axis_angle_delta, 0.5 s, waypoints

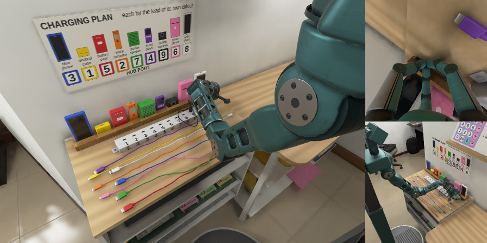R 608 -263 20, 49 -33 -81, 14 94 -30, 4, tips 0 -11 152, 9 5 153, -8 5 153. Base. Camera 10 283 592, 61 -42 -67, -55 -83 1

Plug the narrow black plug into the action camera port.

position: 0.3 -2.1 0.0; rotation: 0.01 -0.99 -0.17 0.2; gripper: 0.4; thumb: 0.0 0.0 0.0; index: 0.0 0.0 -0.1; middle: -0.1 0.0 0.0
